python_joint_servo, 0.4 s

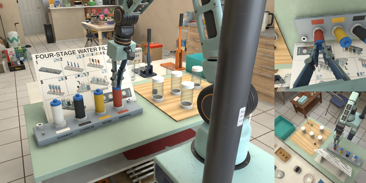R joints -12 12 -3 112 3 39 -9, 517 83 152, 28 7 -96, -26 97 -1, 12. Torso joints 347. Base. Camera -299 415 483, 81 -43 -39, -47 -88 -2
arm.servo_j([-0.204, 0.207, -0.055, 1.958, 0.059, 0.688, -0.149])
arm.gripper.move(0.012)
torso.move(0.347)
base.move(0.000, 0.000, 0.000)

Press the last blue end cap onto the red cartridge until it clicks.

arm.servo_j([-0.204, 0.215, -0.056, 1.955, 0.056, 0.702, -0.147])
arm.gripper.move(0.000)
torso.move(0.345)
